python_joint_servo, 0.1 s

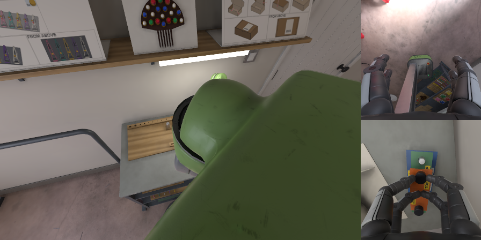R joints 77 41 6 51 138 122 123, 204 -750 954, 0 0 -100, 47 -88 0, 20, tips 19 -17 147, 18 18 146, -18 6 142, -18 -6 142. L joints 95 -28 89 55 66 -155 146, 47 569 1060, 0 0 -100, 100 -9 0, 126, tips 18 74 147, 18 -74 147, -18 -74 147, -18 74 147. Torso joints 826. Base. Head -60 52. Camera 68 -67 1666, 31 -54 -78, -87 -50 0
right.servo_j([1.352, 0.717, 0.108, 0.894, 2.409, 2.132, 2.140])
right.gripper.move(0.020)
right.move_thumb(0.019, -0.017, 0.147)
right.move_index(0.018, 0.018, 0.146)
right.move_middle(-0.018, 0.006, 0.142)
right.move_ring(-0.018, -0.006, 0.142)
left.servo_j([1.658, -0.494, 1.550, 0.956, 1.156, -2.712, 2.551])
left.gripper.move(0.126)
left.move_thumb(0.018, 0.074, 0.147)
left.move_index(0.018, -0.074, 0.147)
left.move_middle(-0.018, -0.074, 0.147)
left.move_ring(-0.018, 0.074, 0.147)
torso.move(0.826)
base.move(0.000, 0.000, 0.000)
head.move(-1.049, 0.901)

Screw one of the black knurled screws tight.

right.servo_j([1.352, 0.682, 0.103, 0.968, 2.378, 2.185, 2.632])
right.gripper.move(0.005)
right.move_thumb(0.018, -0.005, 0.142)
right.move_index(0.019, 0.000, 0.140)
right.move_middle(-0.018, 0.002, 0.140)
right.move_ring(-0.018, -0.002, 0.140)
left.servo_j([1.658, -0.492, 1.549, 0.955, 1.156, -2.712, 2.550])
base.move(0.000, 0.000, -0.001)
head.move(-1.051, 0.901)
